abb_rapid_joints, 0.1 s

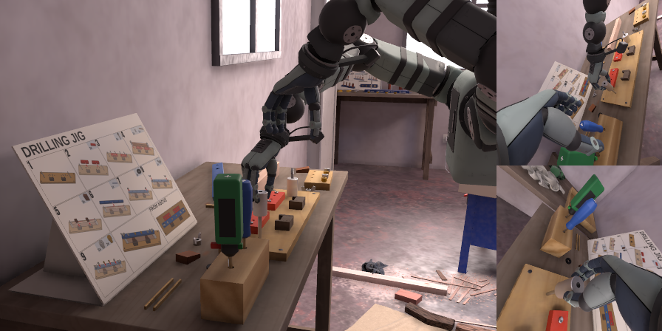R joints 113 -7 64 75 33 -11 -55, 510 171 118, 0 0 -100, 50 87 0, 22, tips 13 22 104, 20 56 105, 5 56 105, -8 36 47. L joints 167 73 51 115 76 -25 -74, 410 322 286, 0 0 -100, -86 51 0, 66, tips 13 0 105, 17 -79 105, 3 -79 105, -11 -79 102. Torso joints 713. Base. Camera 251 1181 432, 26 -94 -23, -96 -27 0
T_ROB_R: MoveAbsJ [112.8,-6.6,64.1,75.2,33.1,-10.5,-55.4], vmax, fine, tool0;
T_ROB_R: g_MoveTo 22.1;
T_ROB_R: Set_thumb [13.0,21.5,104.4];
T_ROB_R: Set_index [19.9,56.0,105.0];
T_ROB_R: Set_middle [4.8,56.4,105.3];
T_ROB_R: Set_ring [-8.2,36.0,46.9];
T_ROB_L: MoveAbsJ [166.9,73.3,50.9,115.0,76.2,-25.4,-73.9], vmax, fine, tool0;
T_ROB_L: g_MoveTo 66.4;
T_ROB_L: Set_thumb [12.9,0.3,104.6];
T_ROB_L: Set_index [17.5,-78.9,105.1];
T_ROB_L: Set_middle [2.9,-78.7,105.1];
T_ROB_L: Set_ring [-10.6,-78.7,102.4];
Set_torso [713.3];
Set_base [0.0,0.0,0.0];

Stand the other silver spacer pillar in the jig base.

T_ROB_R: MoveAbsJ [109.3,-7.3,61.8,74.9,30.7,-7.8,-56.3], vmax, fine, tool0;
T_ROB_R: g_MoveTo 7.3;
T_ROB_R: Set_thumb [14.3,41.6,98.3];
T_ROB_R: Set_index [18.7,45.1,101.9];
T_ROB_R: Set_middle [4.8,46.3,101.3];
T_ROB_R: Set_ring [-8.2,36.0,46.8];
T_ROB_L: MoveAbsJ [166.9,73.2,51.0,115.0,76.1,-25.4,-73.8], vmax, fine, tool0;
T_ROB_L: Set_thumb [13.4,0.4,104.1];
T_ROB_L: Set_index [17.5,-78.7,105.1];
T_ROB_L: Set_middle [2.9,-78.9,105.1];
T_ROB_L: Set_ring [-10.5,-78.9,102.4];
Set_base [0.1,0.0,0.0];
